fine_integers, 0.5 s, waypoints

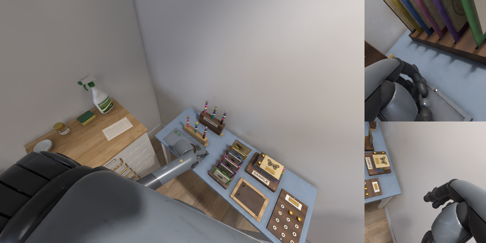R 253 -681 1362, -25 -12 -96, 93 24 -28, 96, tips 17 -13 122, 29 106 123, 6 107 125, -18 107 121. L 434 45 803, 1 1 -100, -76 65 0, 10, tips 17 -28 107, 26 -65 109, 6 -44 75, -13 -40 66. Base. Head 22 53. Camera 119 27 1559, 56 22 -80, 37 -93 0
25330,-68126,136150,-18248,-23636,3787,9600,1685,-1273,12193,2906,10599,12348,560,10703,12460,-1797,10682,12107,43370,4460,80284,-13012,28497,102,1027,1701,-2762,10730,2558,-6468,10865,560,-4410,7463,-1309,-4007,6647,0,0,0,3813,9226

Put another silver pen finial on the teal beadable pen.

25334,-68128,136155,-18248,-23634,3788,9600,1682,-1267,12195,2905,10594,12350,560,10697,12462,-1797,10676,12109,43335,4542,80113,-13014,28504,149,40,1706,-3313,10739,2412,-5484,10867,560,-4411,7473,-1328,-3981,6606,4,2,-4,3801,9225
